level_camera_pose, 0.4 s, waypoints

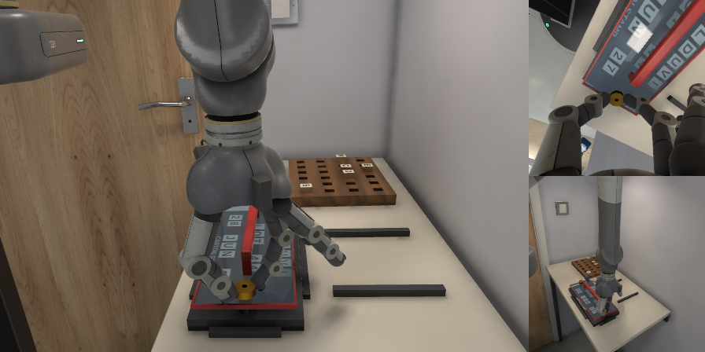R -36 291 403, 0 100 0, 87 0 49, 21, tips 0 -24 175, 30 119 162, 0 20 177, -30 119 162. Camera 354, -1 36 93, 100 4 0
R491573351500600500587500549021t500500500i500500500m500500500r500500500

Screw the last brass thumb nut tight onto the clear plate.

R491572351500600500591500458006t500513495i500487508m500481493r500488508
